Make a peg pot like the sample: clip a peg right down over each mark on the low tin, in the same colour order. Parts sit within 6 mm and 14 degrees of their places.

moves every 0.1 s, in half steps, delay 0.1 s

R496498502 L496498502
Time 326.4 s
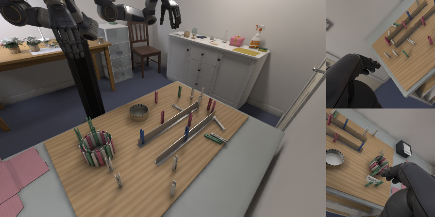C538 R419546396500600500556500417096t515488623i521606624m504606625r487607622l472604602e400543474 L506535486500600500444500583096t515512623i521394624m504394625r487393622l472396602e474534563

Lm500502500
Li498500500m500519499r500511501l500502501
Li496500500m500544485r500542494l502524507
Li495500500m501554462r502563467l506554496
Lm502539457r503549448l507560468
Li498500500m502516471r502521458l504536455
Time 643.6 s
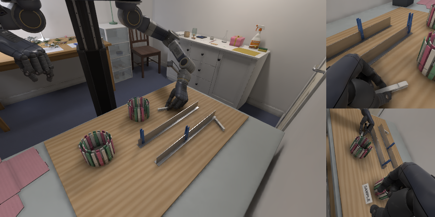C538 R407556356500600500600500507014t515526624i515568625m507544574r490541566l479539559e309522372 L510613398447583482473504596001t518466625i516445626m507456574r490460566l478461560e514559507

Lt498488496i502509496l501499497
L497502499t498488496i502510496m500500497r500500497
L497498499m500500497r500500497l501500498
L498492501m500500497r500500497l500500498
L499488503m500500497r500500497l500500498
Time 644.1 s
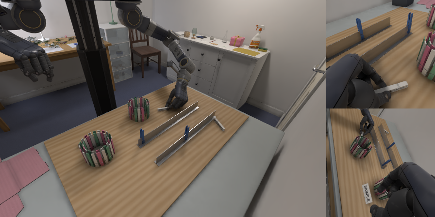C538 R407556356500600500600500507014t515526624i515568625m507544574r490541566l479539559e309522372 L510612397447583482473504596000t517465624i517445625m507456569r490460562l479460556e514559507

L499482503t500492498i501507498m500500497r500499497l500500498
L497478503t500495499i500505499m500500497l500499498
L498474501m500500499r500498499l500499499
L498470501t501495499i500506498r500499500
L498458501m500500501r500499501l501500501e512474503
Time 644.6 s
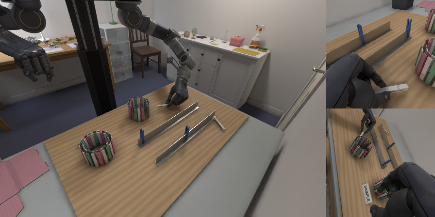C538 R407556356500600500600500507014t515526624i515568625m507544574r490541566l479539559e309522372 L510607398447583481473505596000t516465625i516444626m507456566r490459558l478459553e514557508

L498450501e514468503
L498454501501504497500e516470496
L497466499503510492500
L496482495503516486500
L493492494503522481500
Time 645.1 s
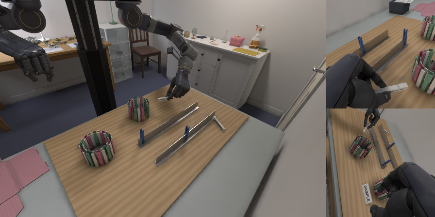C538 R407556356500600500600500507014t515526624i515568625m507544574r490541566l479539559e309522372 L510596397450585485478504598000t517465625i516445626m507456567r490458559l479459554e518549508

L492496492503524477500
L492498492502526475500
L493498494501526476500
L491498495499526477500e518478475
L491498495498528475500e517478478
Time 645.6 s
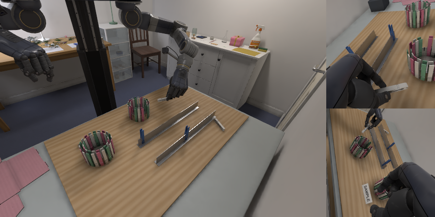C538 R407556356500600500600500507014t515526624i515568625m507544574r490541566l479539559e309522372 L509596396468595497503504600000t517465625i516445626m507456567r490458559l479459554e523544501

L491498495498528475500
L491498495496526476500
L493498494494526476500
L491498495492526477500
L492498497492526477500
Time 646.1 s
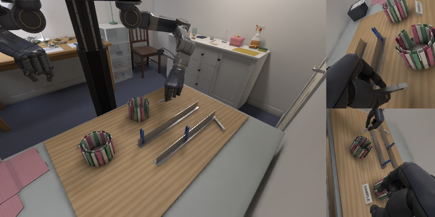C538 R407556356500600500600500507014t515526624i515568625m507544574r490541566l479539559e309522372 L508596394491600499530504595000t517465625i516445626m507456567r490458559l479459554e527540496

L492500497490526476500
L492500497490528476500e503496492
L493500499489528479500
L493498499487526479500
L493500499487526479500
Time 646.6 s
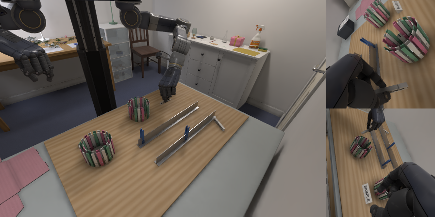C538 R407556356500600500600500507014t515526624i515568625m507544574r490541566l479539559e309522372 L507596392511599489554504584000t517465625i516445626m507456567r490458559l479459554e527540495

L493500499485526480500
L495500498483526481500
L496500500483526481500e492512512
L496500500482526484500
L495500498480528484500
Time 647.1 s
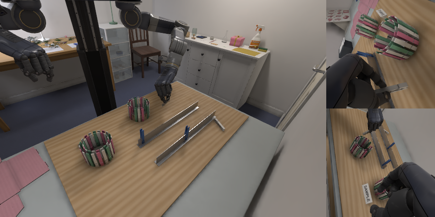C538 R407556356500600500600500507014t515526624i515568625m507544574r490541566l479539559e309522372 L506596390524591467576503565000t517465625i516445626m507456567r490458559l479459554e525545498

L496502500480528484500
L496502500481526486500
L497502499479526487500
L497500499477528488500
L497500499478528490500
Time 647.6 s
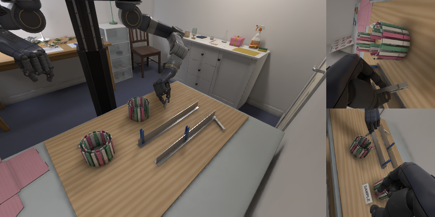C538 R407556356500600500600500507014t515526624i515568625m507544574r490541566l479539559e309522372 L505596389525581446589503545000t517465625i516445626m507456567r490458559l479459554e520552502

L497502499478526490500e477536508
L499502498476526490500
L499502498475528493500
L499502498476526495500
L499502498479522496500
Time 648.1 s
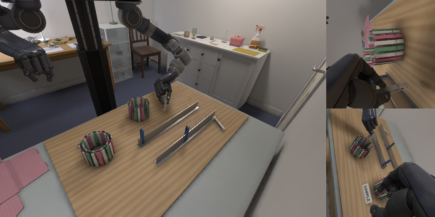C538 R407556356500600500600500507014t515526624i515568625m507544574r490541566l479539559e309522372 L505596387514564425598503520000t517465625i516445626m507456567r490458559l479459554e513563504

L500502500485518495500
L500500500490512498500
L498500501496506500500
hold
hold
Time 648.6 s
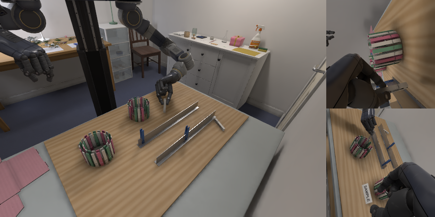C538 R407556356500600500600500507014t515526624i515568625m507544574r490541566l479539559e309522372 L504597387505556417600503508000t517465625i516445626m507456567r490458559l479459554e509569502

L498512501501500502500e501500497
L496526500502500504500e497506497
L496526502e494510496
L499518503e495508498
L499512503e497504499
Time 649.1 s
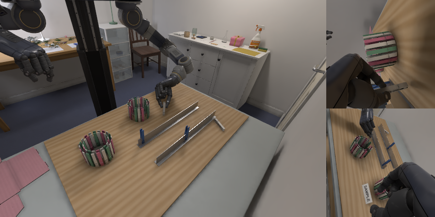C538 R407556356500600500600500507014t515526624i515568625m507544574r490541566l479539559e309522372 L504602386504557418600505508000t517465625i516445626m507456567r490458559l479459554e508571502

L498508501
hold
Lt501495499i501504499m500500501
L501500502t500498500i500501500
Lt500501500i500499500m500500499
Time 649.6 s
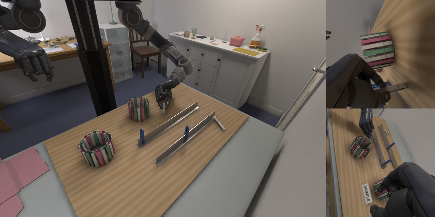C538 R407556356500600500600500507014t515526624i515568625m507544574r490541566l479539559e309522372 L504603386504557418600505508000t517465625i516444626m507456567r490458559l479459554e508571501

Lt500503500i500498500m500500499
Lt500504500i499497500
Lt500504500i499496500
Lt499509499i499489499m500501503r500500502l500500502
Lt499507499m500502504r500500503l500500503
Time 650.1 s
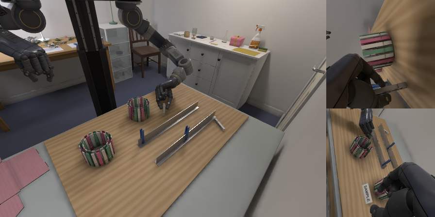C538 R407556356500600500600500507014t515526624i515568625m507544574r490541566l479539559e309522372 L504603386504557418600504508007t516470625i515440626m507456567r490458560l479459554e508571501

Lm500502504r500500503
Lt500501500m500500502
L499496503m500500502r500500502l500500502
L497486503
L498472505t499500500m500499502l500501501
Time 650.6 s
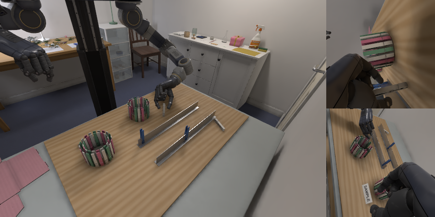C538 R407556356500600500600500507014t515526624i515568625m507544574r490541566l479539559e309522372 L504602386504557418600505508016t516476624i515431625m507458572r490458564l479460558e508571501

L499458507r500501501l500501501
L499450509e514478507
L501452506m499499501r500501501e516476506
L501456502500498500500t500498500i500502500r500501501e514480503
L497464499503494501500t501495499i501503499e512482502
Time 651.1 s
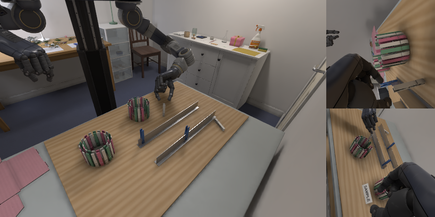C538 R407556356500600500600500507014t515526624i515568625m507544574r490541566l479539559e309522372 L504591388505557418600504509017t515476624i515431625m506457573r490459565l478461559e511566503

L497472499505490502500t500498500i500502500e512480503
L497482499509484501500t500497500i500503500
L497492499513476501500t500494499i500506499m500500497r500500497l501500498
L497496499517472504500t500501500i499500500m500500501r499500500l501500501
L495498498518470506500r500500501
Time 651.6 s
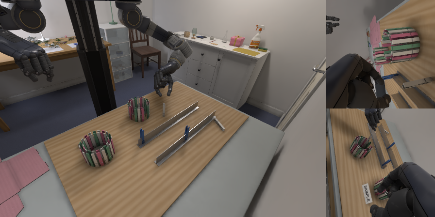C538 R407556356500600500600500507014t515526624i515568625m507544574r490541566l479539559e309522372 L504586387516564425597504525008t515469624i516436624m506457572r490460564l479461558e514560505

L495498498518470506500i500497501m500500502e527450497
L497498497516470506500
L498496496516468506500
L497498497517468508500
L497498497515470511500e527450476
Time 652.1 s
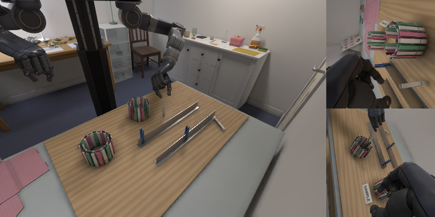C538 R407556356500600500600500507014t515526624i515568625m507544574r490541566l479539559e309522372 L504586387532577444585503552014t515473624i515433625m506457574r490460566l479461560e521547504

L497498497515470511500
L499496498514468513500
L498496496513468514500
L498498496513468514500
L501498497513468514500
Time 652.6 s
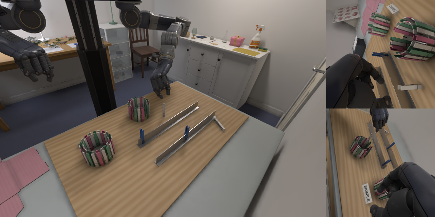C538 R407556356500600500600500507014t515526624i515568625m507544574r490541566l479539559e309522372 L504586386535587465566503575014t515473624i516433625m506457574r490460566l479461560e527538497

L501498497513470514500
L501498497511470515500
L501498497509468516500
L499498498509468516500
L501498497507470517500e506500478
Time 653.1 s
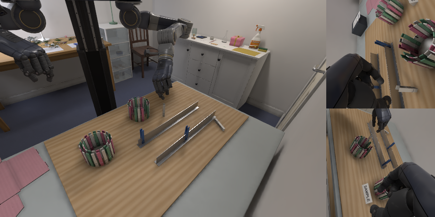C538 R407556356500600500600500507014t515526624i515568625m507544574r490541566l479539559e309522372 L504586386530594485541502591014t515473624i516433625m506457574r490460566l479461560e529539490

L501498497508470518500
L502498499506470519500
L502498499503470518500
L502500499503470518500
L502500499503470518500
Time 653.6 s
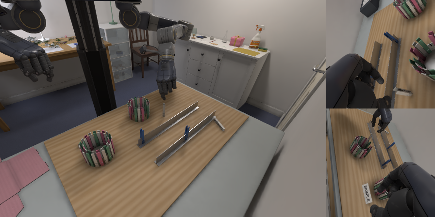C538 R407556356500600500600500507014t515526624i515568625m507544574r490541566l479539559e309522372 L505586385515599497513501599014t515473624i516433625m506457574r490460566l479461560e530541485

L503500501503472516500
L503498501500474515500
L502498499498480512500
L501500502499486507500
hold
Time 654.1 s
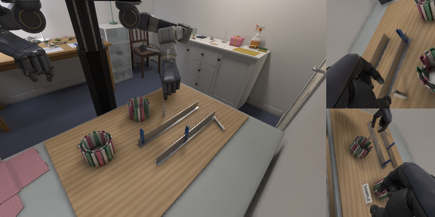C538 R407556356500600500600500507014t515526624i515568625m507544574r490541566l479539559e309522372 L505586385501600500489500599014t515473624i516433625m506457574r490460566l479461560e529545484

hold
hold
L497518499500502500500e500498496
L497536497501504502500e496512495
L497544497e492526497
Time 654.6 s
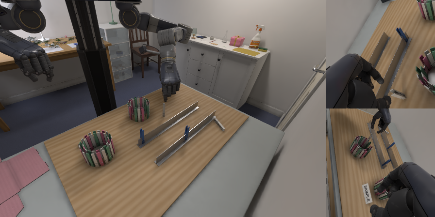C538 R407556356500600500600500507014t515526624i515568625m507544574r490541566l479539559e309522372 L505589385500600500488500599014t515473624i516433625m506457574r490460566l479461560e529545484

L498542501500500500500t500496500i500504500e491526499
L501532502t500495500i500505500e494516501
L499520503i500505500
L499510503t500496500i500506500
Lt500497500i500506500
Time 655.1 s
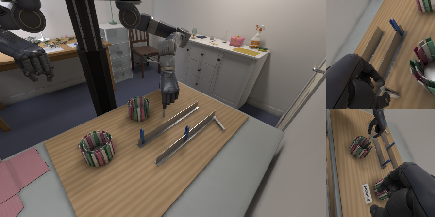C538 R407556356500600500600500507014t515526624i515568625m507544574r490541566l479539559e309522372 L504598384500600500489500599006t515468624i516438626m506457574r490460566l479461560e527550485

Lt500496500i501506500
Lt500496500i501506500
Lt500495498i501507497m500500499r500500499l500500499
L499496503t501488495i502513494m500500497r500500497l500500497
L498486501t502481493i503518492
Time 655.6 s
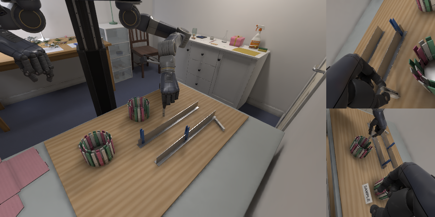C538 R407556356500600500600500507014t515526624i515568625m507544574r490541566l479539559e309522372 L504598384500600500489500599002t515467624i516443626m506457574r490460566l479461559e527550485

L498470501500502500500i503516493m500500497r500500497l501500497
L498452501500508500500m500500497r500500497
L496436502497514499500t502484494m500500497r500500497l501500498
L477430497497522499500m500500497r500500497l500500498
L454436489498530501500e515460470
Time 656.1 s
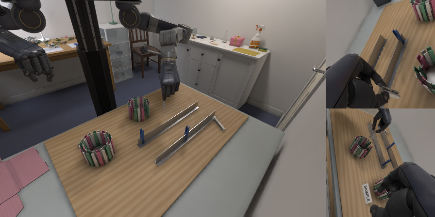C538 R407556356500600500600500507014t515526624i515568625m507544574r490541566l479539559e309522372 L504586384500600499497501600000t515464624i517444625m506456569r491460561l479460555e529545484

L428450478498532501500m500500497r500499497l500500498e516468450
L410466471496532502500e511482434
L401482470496532502500m500500497r499499498l500499498
L403494472496532502500
L422498479496526502500
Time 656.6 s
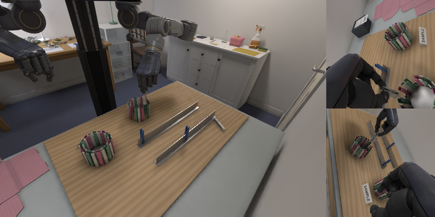C538 R407556356500600500600500507014t515526624i515568625m507544574r490541566l479539559e309522372 L481576377499600497527503596000t515464623i517444625m506456565r490459557l479460552e532539470

L444500487498518501500m500499498r500499499l500499499
L471500493498510501500
hold
Lr500498499
hold
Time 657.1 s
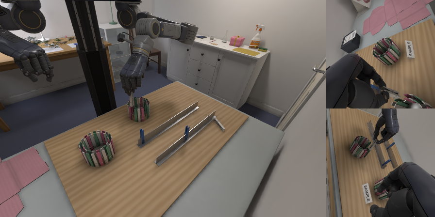C538 R407556356500600500600500507014t515526624i515568625m507544574r490541566l479539559e309522372 L471577374498600496539505592000t515464623i517444625m506455563r490458556l478459551e531540460

hold
L497500499499502498500
L497502497500502496500e499492487
L497518499501502497500e499498494
L499534503
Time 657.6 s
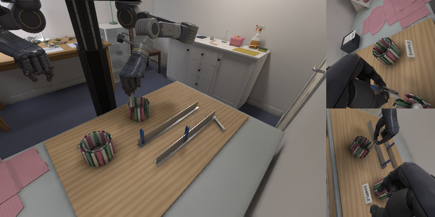C538 R407556356500600500600500507014t515526624i515568625m507544574r490541566l479539559e309522372 L471577373500600496540504592000t515464623i517444625m506455563r490457555l478459551e531539459

L501542506
L503542507t503485495i502515494
L502544506
L502544504
L499544503e493520505
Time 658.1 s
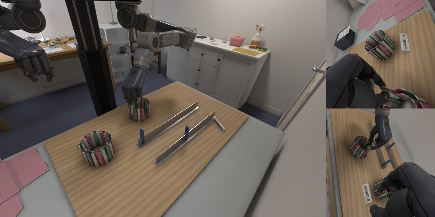C538 R407556356500600500600500507014t515526624i515568625m507544574r490541566l479539559e309522372 L471591374500600496540504592000t516464624i516444625m506455563r490457555l478459551e530547462

L499540503e495516504
L499530503
L501520502t502488496i502511496
L501510502500498500500t501496499i501504499
L499504503t500501500i500499500
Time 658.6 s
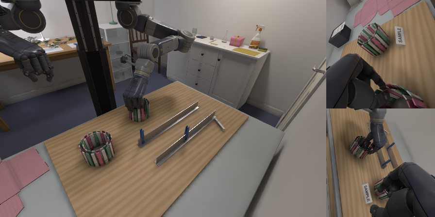C538 R407556356500600500600500507014t515526624i515568625m507544574r490541566l479539559e309522372 L471598374499600496540504592000t516465624i516444625m506455563r490457555l478459551e529550463

Lt500502500i500498500
L500502500t500503500i499498500
Lt500504500i499497500
L499496503t500507500i499492500m500501505r500502504l500500503
L499482503t500505500m500501504l500501503
